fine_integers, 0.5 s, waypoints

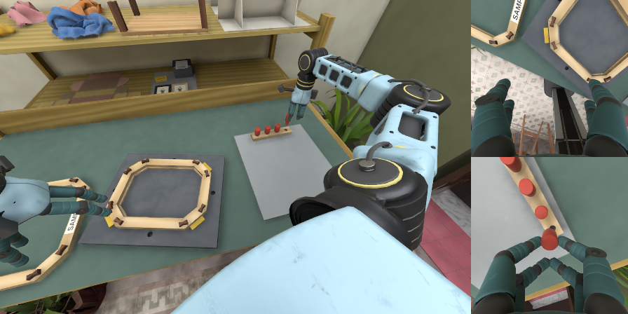R 408 -604 977, 0 0 -100, 60 -80 1, 19, tips 18 -17 131, 19 18 131, -19 6 128, -19 -6 128. L 385 145 1102, 0 0 -100, 0 -100 0, 112, tips 19 66 131, 19 -66 131, -19 -66 131, -19 66 131. Base. Head -39 52. Camera 112 -49 1428, 48 -39 -79, -62 -78 0
40797,-60388,97716,29768,9862,37,1918,1829,-1714,13089,1857,1823,13129,-1857,626,12770,-1857,-623,12772,38455,14528,110236,-31400,-3,26,11170,1857,6611,13104,1857,-6605,13106,-1857,-6606,13105,-1857,6615,13101,0,0,0,-6733,9020

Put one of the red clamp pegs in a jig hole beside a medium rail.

39423,-47983,99667,29044,12097,32,394,1828,329,12163,1857,-1384,11423,-1857,-1139,11710,-1857,1140,11720,38458,14524,110238,-31405,-3,21,11170,1857,6611,13104,1857,-6605,13106,-1857,-6606,13105,-1857,6615,13101,2,13,-2,-6730,9020
